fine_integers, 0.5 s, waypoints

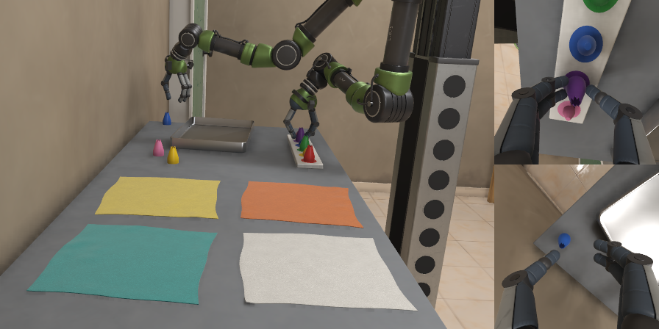R 717 -335 108, 0 1 -100, -82 58 1, 50, tips 0 -34 145, 12 33 146, -12 33 146. L 271 -107 37, 0 0 -100, 99 13 0, 26, tips 0 22 145, 12 -20 146, -12 -21 147. Base. Camera 490 1510 397, -3 -96 -28, -100 1 5
71678,-33545,10791,-14410,27904,109,5029,0,-3418,14526,1151,3321,14632,-1152,3321,14632,27097,-10716,3688,20745,23532,-6,2551,0,2223,14497,1151,-2003,14601,-1151,-2073,14660,0,0,0

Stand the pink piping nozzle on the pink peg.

71683,-33557,10784,-14412,27906,102,5031,0,-3446,14529,1152,3249,14666,-1152,3249,14666,27101,-10726,3661,20746,23533,-1,4264,0,3033,14503,1151,-2893,14608,-1152,-2978,14666,1,-6,0
